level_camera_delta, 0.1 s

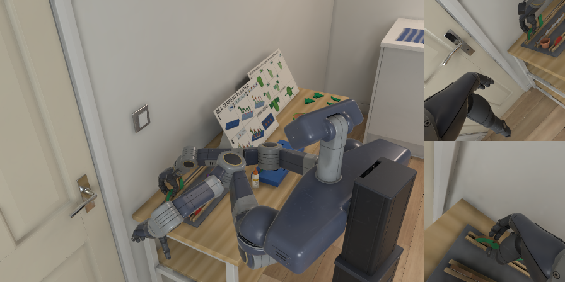R -232 1070 1257, 1 100 0, -85 1 52, 22, tips 15 28 124, 24 65 125, 6 66 125, -10 40 66, -21 39 60. L -224 940 851, 0 100 0, 69 0 -73, 96, tips 15 12 123, 21 -106 124, 4 -106 125, -13 -107 122, -28 -104 102. Base. Camera 1891, -3 55 84, 100 5 0

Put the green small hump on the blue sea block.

R500500500500500500492t500504500i500495500m500495500r500500500l500500500 L500500500 B500500500
